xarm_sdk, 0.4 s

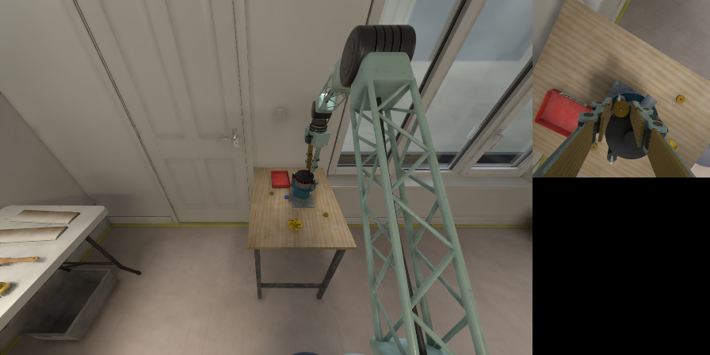R 964 -61 218, 0 0 -100, -93 -37 0, 37. Base. Camera 66 210 830, 79 0 -61, 0 -100 0
arm.set_servo_cartesian([964.1, -60.6, 217.5, 179.8, -0.1, -68.1])
arm.set_gripper_position(179)
base.move(0.0, 0.0, 0.0)

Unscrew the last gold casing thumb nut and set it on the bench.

arm.set_servo_cartesian([965.0, -60.6, 217.5, 179.7, -0.1, -104.2])
arm.set_gripper_position(87)
base.move(0.1, -0.2, 0.0)
